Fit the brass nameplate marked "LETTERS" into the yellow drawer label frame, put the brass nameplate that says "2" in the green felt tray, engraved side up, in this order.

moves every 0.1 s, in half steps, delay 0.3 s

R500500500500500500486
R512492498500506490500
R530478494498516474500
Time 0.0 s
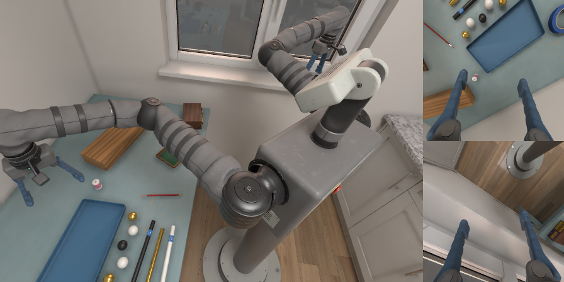C548 R635634489500600500420500440124e565591449 L393655334500600500420500440124e463609375

R544458487495530452500
R550436481493540432500
R542422473491546418500
R525414466491548410500
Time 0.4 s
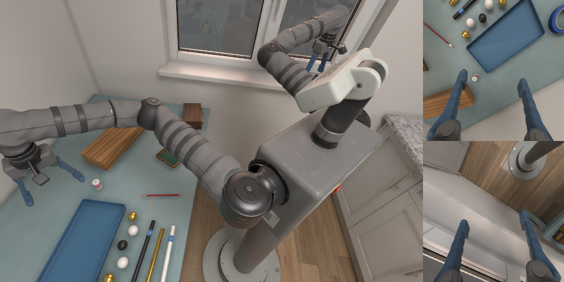C548 R638632488507600499418506444122e564592449 L393655334500600500420500440124e463609375

R505410460492548406500
R485410454494548404500
R467410447494548402500
R453412441494548402500
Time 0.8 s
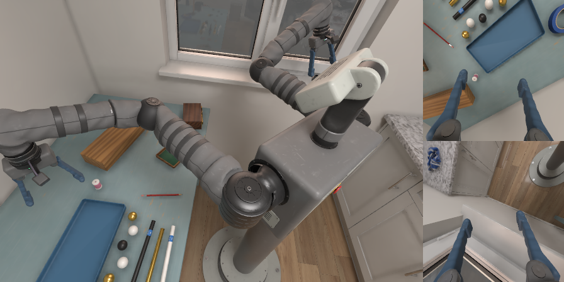C548 R644620484547588488416540464110e560608448 L393655334500600500420500440124e463609375

R439414435496548404500
R427416431500550404500e520620484
R413422425502552406500e528612488
R401428422504554406500e534600489
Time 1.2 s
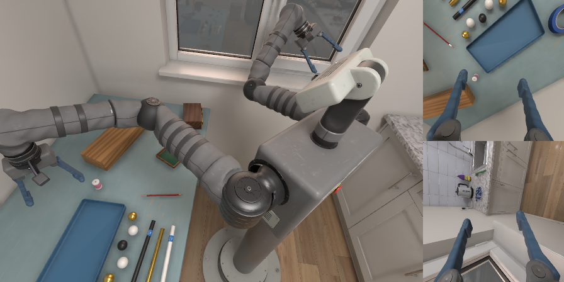C548 R639606475579553470441578481110e557628445 L393655334500600500420500440124e463609375

R389436418507556408500
R377444416511558410500
R367456418513560412500
R357470420517562412500
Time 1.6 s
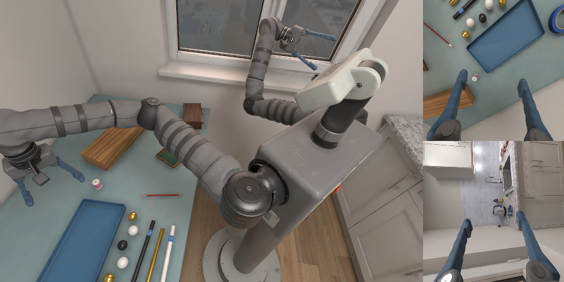C548 R626594464585510448484598494110e560646442 L393655335500600500420500440124e463609375

R349488426519564414500
R341504435523566416500
R339522445525568418500e607556544
R335540455529570420500e647552564
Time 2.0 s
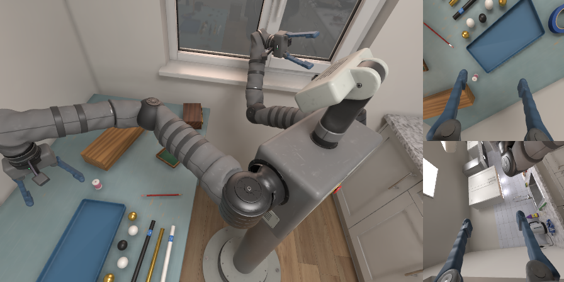C548 R605587451562479424531595499110e565657440 L393655334500600500420500440124e463609375

R335562469531570421500e669540573
R338582483535570423500e671522571
R342602501537570423500
R348616516537572425500
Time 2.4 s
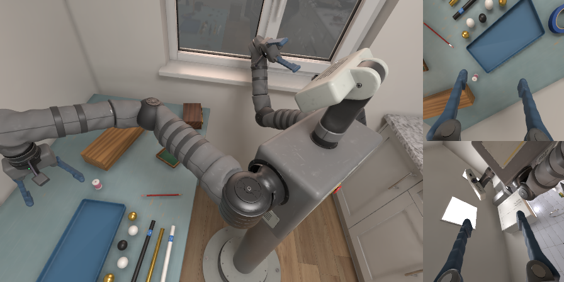C548 R579589442520472406568573492110e579666445 L393655334500600500420500440124e463609375

R357626536537572425500
R365634552537572427500
R377640566537570427500e560484523
R387644578535570429500
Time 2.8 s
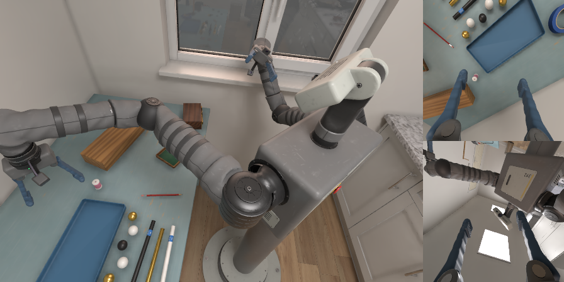C548 R554605441476491403587543475110e603669455 L393655334500600500420500440124e463609375

R395644588531568431500
R402644594529568434500
R406646598525568436500
R410646597523568438500e488496500
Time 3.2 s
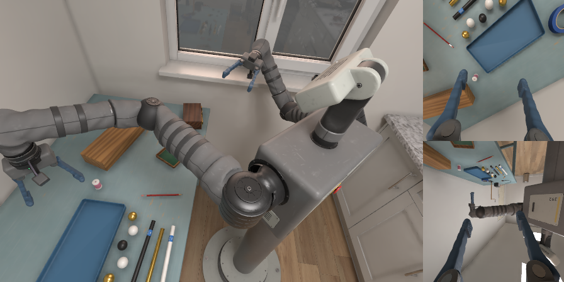C548 R534627451446523419584515448110e613667459 L393655334500600500420500440124e463609375

R412646595521568442500
R411646591521568444500
R409644587521568446500e462488503
R405644584523568448500e460470511
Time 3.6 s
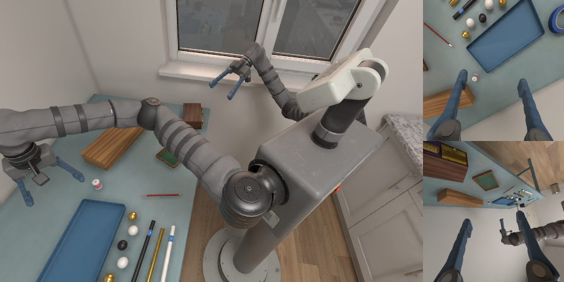C548 R519650466435553445563496422110e615665460 L393655334500600500420500440124e463609375

R411630577525564454500e460456519
R421610571527556462500e456452517
R445574555524542474500e464460513
R467540535518526486500
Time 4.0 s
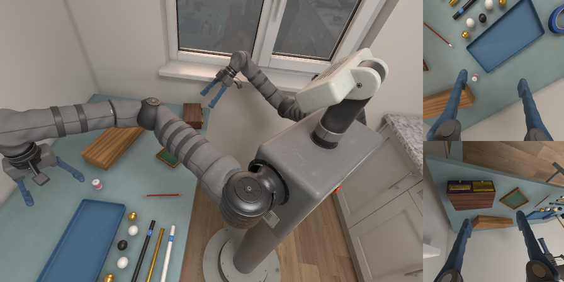C548 R505673479441577474530491405110e609663460 L393655334500600500420500440124e463609375

hold
hold
hold
hold
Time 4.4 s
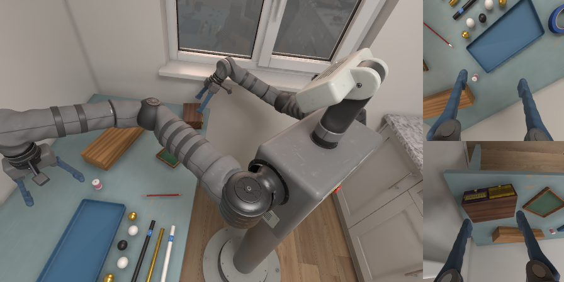C548 R496685487450586495507499400110e603657462 L393655334500600500420500440124e463609375

hold
hold
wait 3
R462506497e472478502
R426512495e442460501
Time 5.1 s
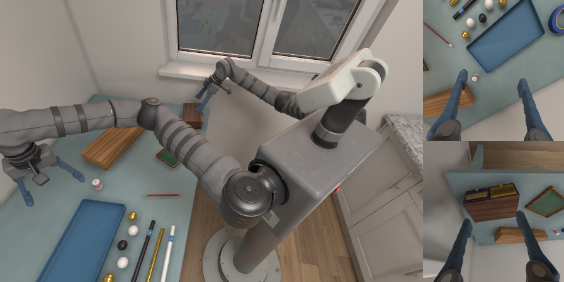C548 R496686487450587497506500400110e603657462 L393655334500600500420500440124e463609375

R394516494e410452491
R384520496500500500500
R386528496
R394538494
R426542495
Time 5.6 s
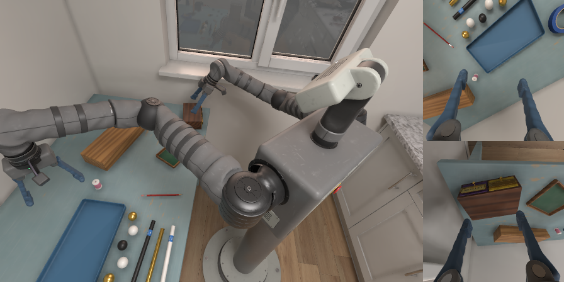C548 R487687487450587497506500400110e596652462 L393655334500600500420500440124e463609375

R460542497502500500500
R490542500
R504540500
R510530500
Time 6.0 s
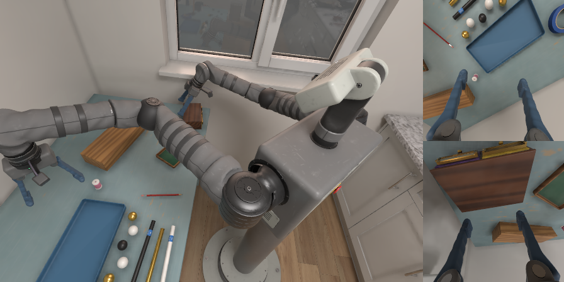C548 R470692486450587496507499400110e579648456 L393655334500600500420500440124e463609375

R516516500
R524508500500504500500
R532504499500508500500
R542502495500512500500
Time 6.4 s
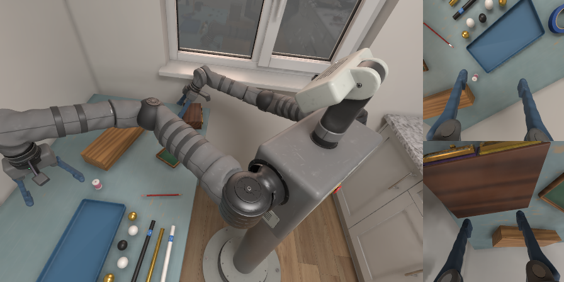C548 R469698486451587496507500400110e578650454 L393655334500600500420500440124e463609375

R550502493500516500500
R550500493500516500500
R542500493500514500500
R526496496
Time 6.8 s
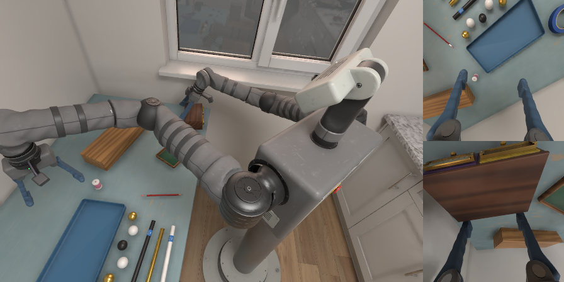C548 R473699486450587498504500400110e583653456 L393655334500600500420500440124e463609375

R508488498
R500472500498502500500
R504460502498500498460
R532462505498500486460
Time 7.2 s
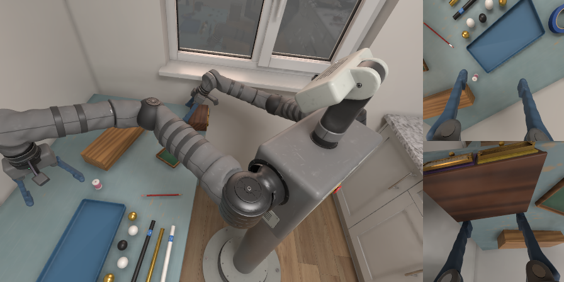C548 R480699485450587503496501400110e591657458 L393655335500600500420500440124e463609375

R566476513497500468460
R606488520497500438500e485392538
R638492528495500410500
R659490531494500390466
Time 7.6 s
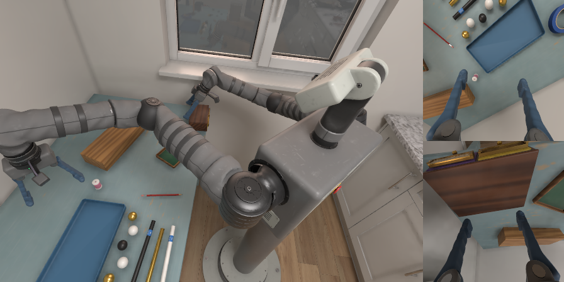C548 R482695485451587502495500400110e592655460 L393655334500600500420500440124e463609375

R665486533494500386500
R647490532494502402500
R618496526497502424500e417428461
R576500519499502454500
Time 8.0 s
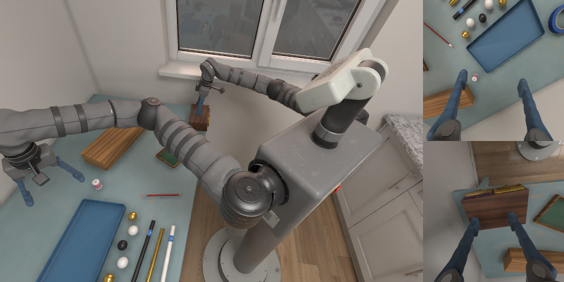C548 R500694488489599500496500400070e587637464 L393655334500600500420500440124e463609375

hold
hold
R504500500500500496500
hold
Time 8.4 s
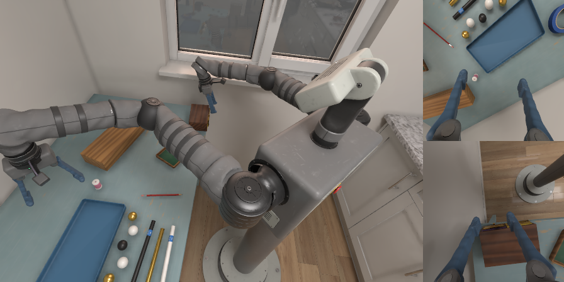C548 R521694492534594498495499400065e575623460 L393655335500600500420500440124e463609375

hold
hold
hold
hold
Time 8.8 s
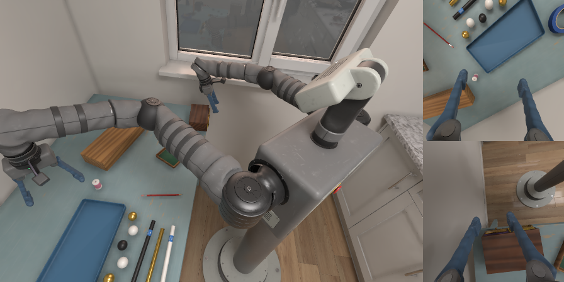C548 R522694492537593498495500400065e573622459 L393655334500600500420500440124e463609375

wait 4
R496518502
R492536504
R486552502500498498500
R484556502
R484548500
R486536502
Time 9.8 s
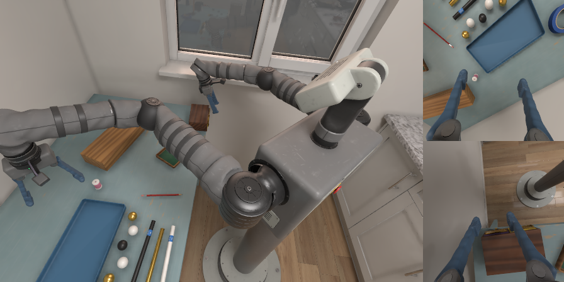C548 R522696493538593498495500400065e572624458 L393655334500600500420500440124e463609375

R488522502
R490512500
R490504500
R490502500
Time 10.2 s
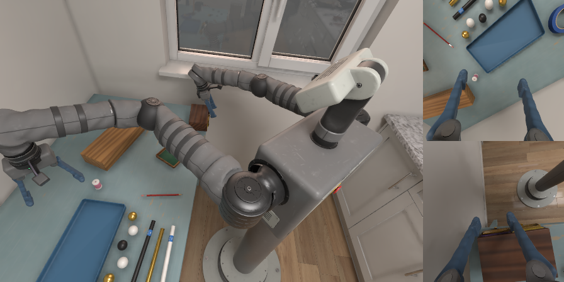C548 R520704493539592498495499400065e565629452 L393655334500600500420500440124e463609375

hold
hold
hold
R498500500500500500490
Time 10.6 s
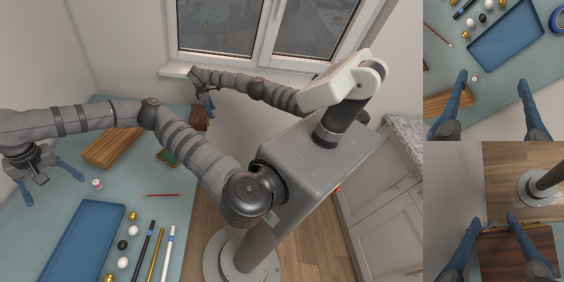C548 R518705493539592498495500400065e561630448 L393655334500600500420500440124e463609375

R498500500500500500481
hold
hold
hold
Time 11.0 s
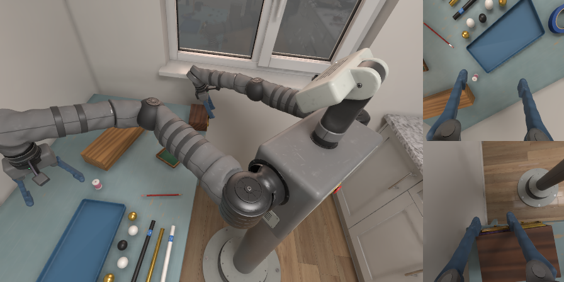C548 R518705493538592498496500400065e560630447 L393655334500600500420500440124e463609375

hold
hold
hold
R500498498
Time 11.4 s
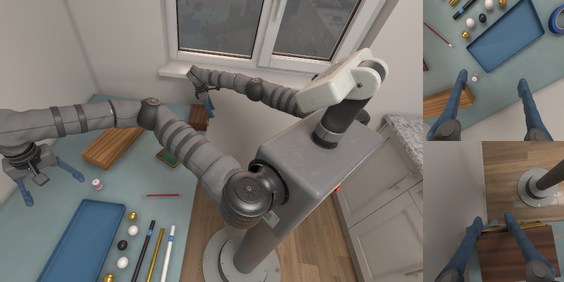C548 R518705493538592498496500400055e560630447 L393655334500600500420500440124e463609375

R500494498
R500490500
R500486500
R500488500
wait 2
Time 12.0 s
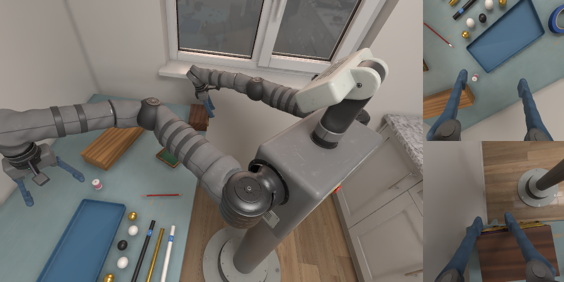C548 R518704493538592498496500400055e560630448 L393655334500600500420500440124e463609375

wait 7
R500492500
R500484498
R498470482
R499462460
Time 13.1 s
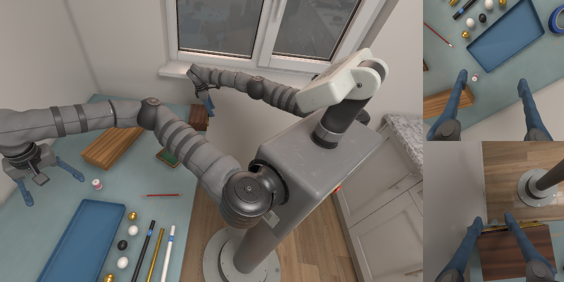C548 R518703493538592498496500400055e561629448 L393655334500600500420500440124e463609375

R499468434
R501482418
R499504412
R499520420
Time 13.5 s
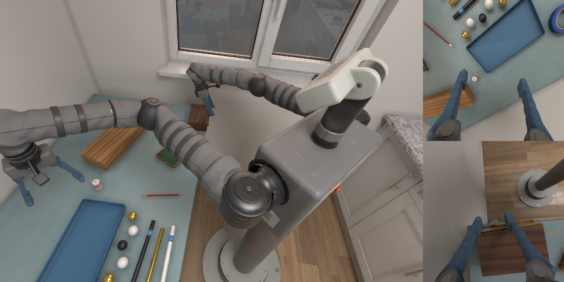C548 R517699491538592499496500400055e565626452 L393655334500600500420500440124e463609375

R499522444
R499514468
hold
hold
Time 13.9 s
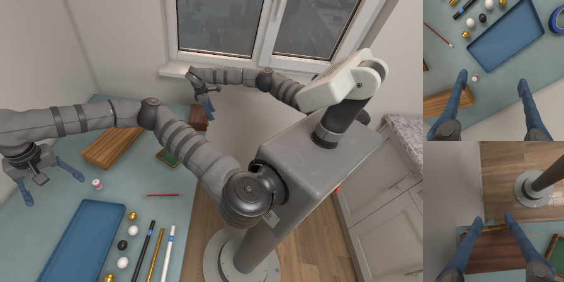C548 R517699477538592499496501400055e572626458 L393655334500600500420500440124e463609375

hold
hold
hold
hold
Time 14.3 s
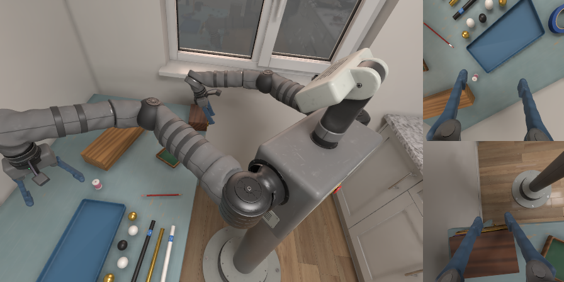C548 R517700474538592498496500400055e572627458 L393655334500600500420500440124e463609375

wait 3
R500504502500500502500
R502508502
R502510502
R502510502
R500510500
R500510500
hold
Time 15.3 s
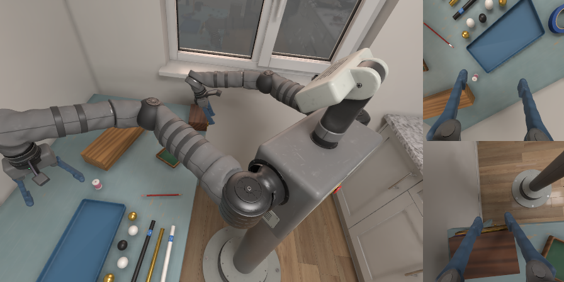C548 R517701475538593498496500400055e573627458 L393655334500600500420500440124e463609375

hold
R500502500
R500498500
hold
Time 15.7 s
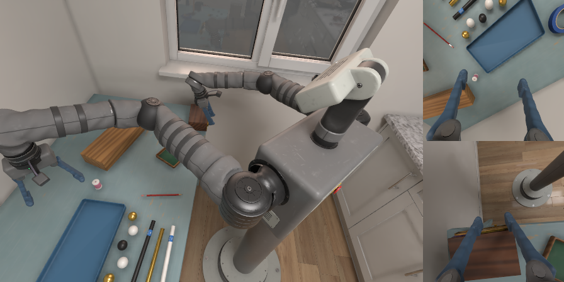C548 R517701475537593499495500400055e573628458 L393655334500600500420500440124e463609375

hold
hold
R500502500
R500504500
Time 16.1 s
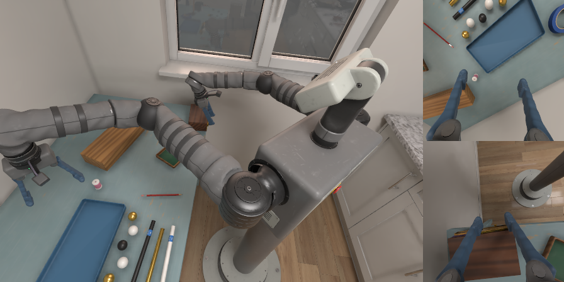C548 R517701475537593498496500400055e573628458 L393655334500600500420500440124e463609375

R500506500
R500506500
hold
R500502500
hold
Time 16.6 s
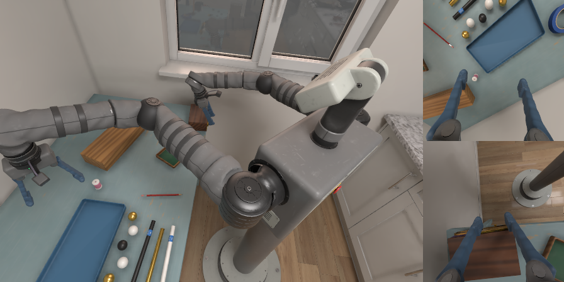C548 R517702475537593498496500400055e573628458 L393655334500600500420500440124e463609375

hold
R500506500
R500512500
R500516500
R500516500
R500514500
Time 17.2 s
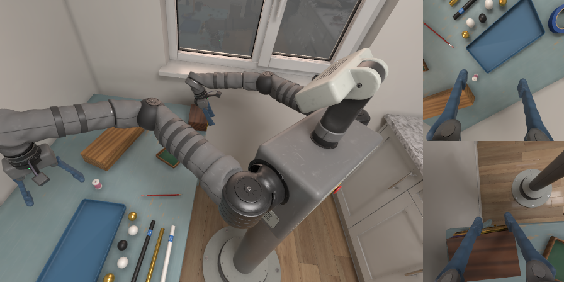C548 R517702475537593498496500400055e573628458 L393655334500600500420500440124e463609375

R500512500
hold
hold
hold
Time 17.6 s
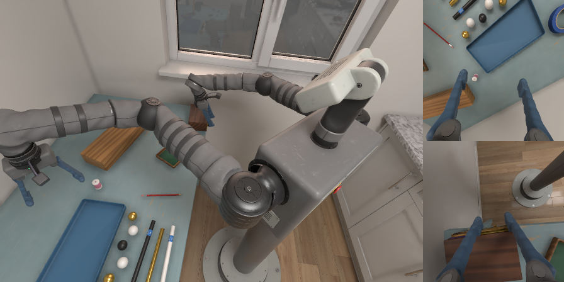C548 R517705475538593498496500400055e572630458 L393655334500600500420500440124e463609375

R500506500500500500510
hold
hold
hold
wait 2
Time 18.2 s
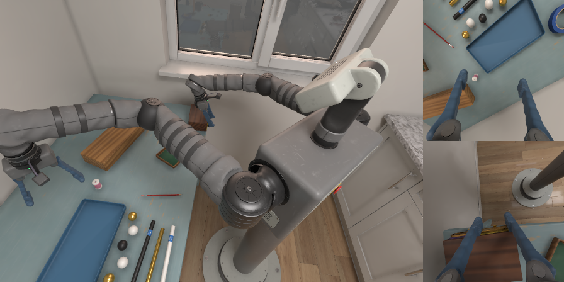C548 R517705475537593498496500400055e573630458 L393655334500600500420500440124e463609375

R502500500
R506496500
R512486500 L508490502488502498460
R518470500 L524474506470504494460
R522440500500500502500 L544454507442506489460
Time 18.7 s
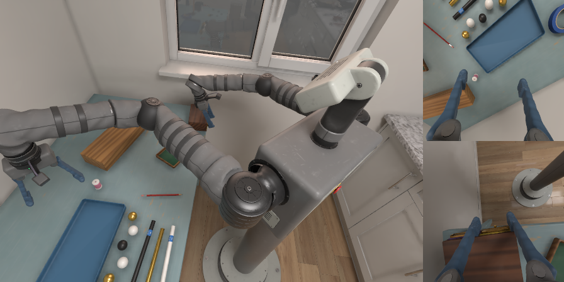C548 R517706475537593498496500400065e573630458 L393655334500600500420500440124e463609375

R526400502500500504500 L558436503418508485500
R540376501500500516540 L562424493402508482500
R562376501501500532540 L558420485396508482460
R586388499501500546540 L550418481394506480471
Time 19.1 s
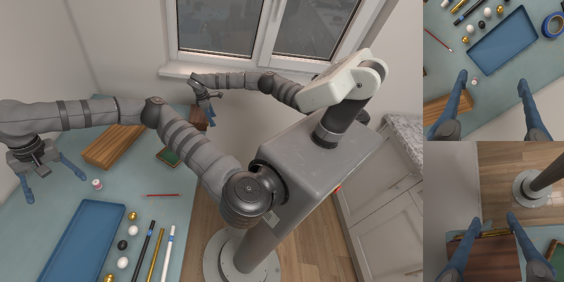C548 R519702474537593498496500400065e576628460 L396652335502599488419494442124e466610379

R610400498501500554540 L542416479392504478500
R612412500501500552540 L534414481388500476500
R586440501501502536540 L528412486386496474500
R548468499498502520520 L522412498386492474500
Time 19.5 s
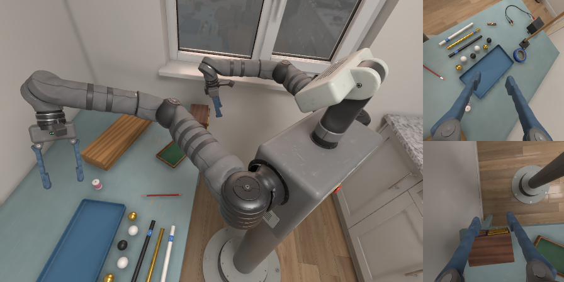C548 R527683475524597500496500400066e595619470 L405640333509578438415474454057e476618387

R516490498498500506500 L514414510386486472500
L510416522386480472500
L509420538388474472500
L505426552390468474500
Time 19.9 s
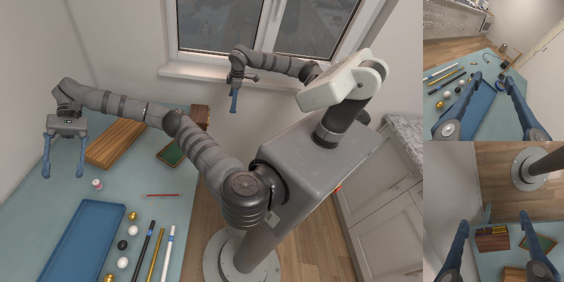C548 R542672475500600501496501400124e624621475 L410627331517528406411463473057e479631387

L503434570390460478500
L503444586392454484500
R500500500 L506458600394446492500
L508472612398442500500
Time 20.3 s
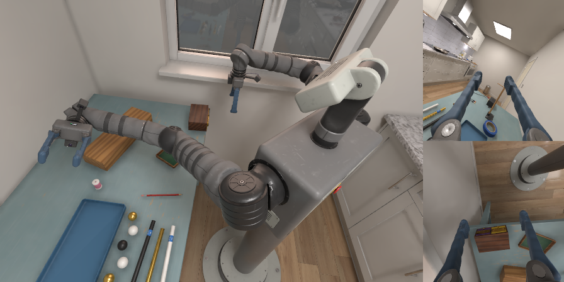C548 R542672474500600500496500400124e624621475 L412614335528467410408464485057e475646380

L508488622400436510500
L508504630404432520500e426542347
L506522634407430534500e421518337
L504542634411432543500e424492349
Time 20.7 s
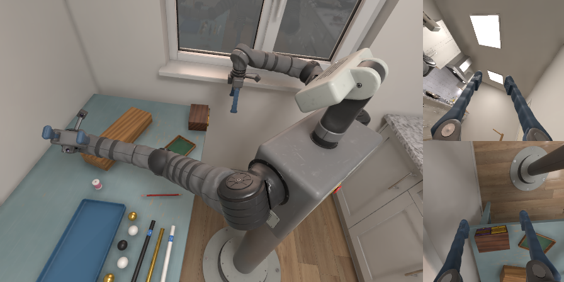C548 R542672474500600500496500400124e624621475 L413605350542423452410461482057e466659364

L500562630415434553500
L492578624419436563500
L482590614423440571500
L470600605425446577500
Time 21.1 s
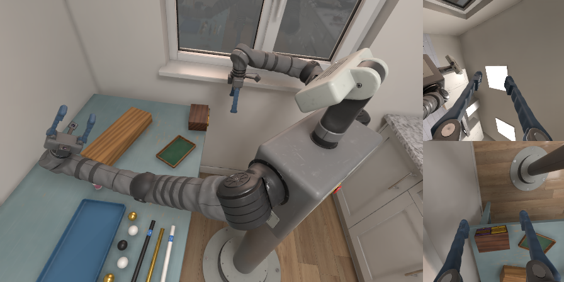C548 R542672474500600500496500400124e624621475 L414606371560421511424439477057e455663341

L456610595427450581500
L441616587427454585500
L427618581427458587500e474430490
L415620577425460587500
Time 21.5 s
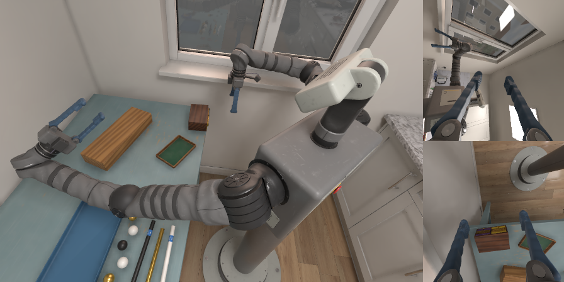C548 R542672474500600500496500400124e624621475 L413619390570460558457410490057e446654326

L405618578425462587500
L395616578425462587500
L391612582425462585500
L389610586425462585500e503458558
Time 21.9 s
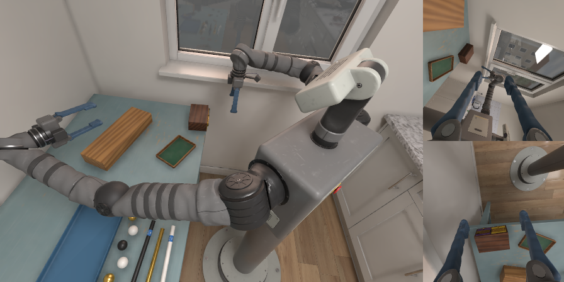C548 R542672474500600500496500400124e624621475 L404637404560518578500402522057e441643324

L393610590427460587500e507464562
L399612586429460591500e513472564
L409624581436462593500e519490568
L419628571443468593500e527502574
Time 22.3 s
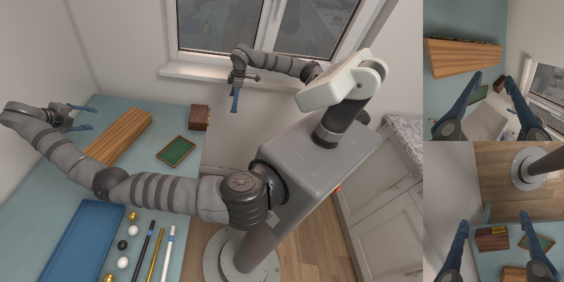C548 R542672474500600500496500400124e624621475 L388656417525569568532427561057e440635331

L439622555455478583500e529514566
L457600539467486567500e527520552
L476562522481494542500e516516530
L488530510
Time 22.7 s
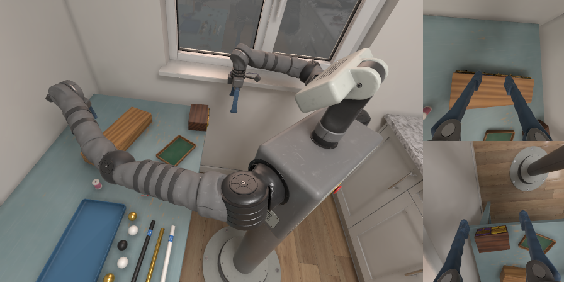C548 R542672474500600500496500400124e624621475 L373676430475589537541474588057e443631343

hold
hold
hold
hold
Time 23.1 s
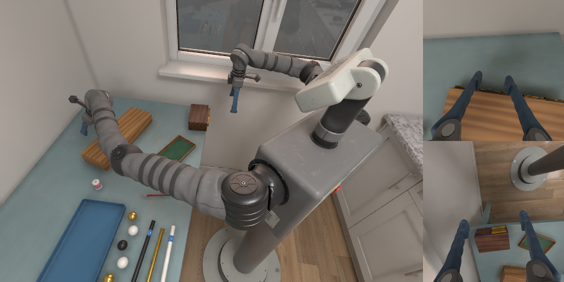C548 R542672474500600500496500400124e624621475 L368689435448583523539499592057e446634350

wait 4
L502502504
L512504524502500502500e508494518
L525508548502500504500e517486536
L535510567502500506500e525482554
L539514573502500506500e531482562
